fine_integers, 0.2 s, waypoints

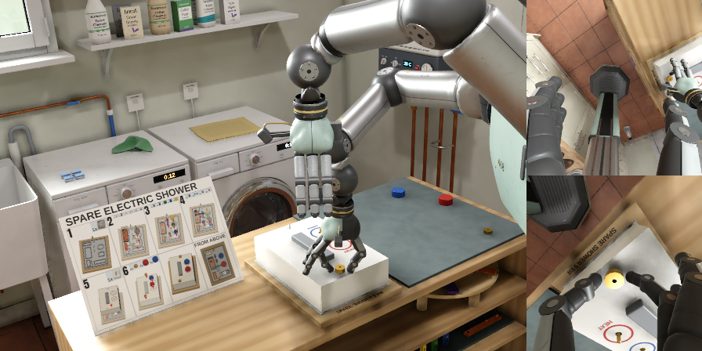R 423 -288 118, 3 -1 -100, 100 -5 3, 31, tips 0 -25 145, 23 82 143, 0 23 146, -23 84 143. L 483 -29 440, 0 0 -100, 0 -100 0, 126, tips 0 76 145, 23 -74 147, 0 -74 147, -23 -74 147. Base. Camera 494 999 903, 7 -92 -38, -100 -5 -6
42272,-28831,11780,22617,21417,266,3051,0,-2547,14467,2303,8219,14298,0,2275,14630,-2303,8383,14265,48310,-2897,43962,-31397,-2,28,12610,0,7574,14486,2303,-7406,14654,0,-7406,14654,-2303,-7406,14654,0,0,0

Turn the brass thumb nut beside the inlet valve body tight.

42293,-28789,12132,17338,26131,73,3122,0,-2636,14459,2303,9718,13341,0,2304,14655,-2303,9836,13251,48301,-2908,43958,-31408,-2,40,12610,0,7575,14485,2303,-7409,14653,0,-7408,14653,-2303,-7408,14653,1,19,4
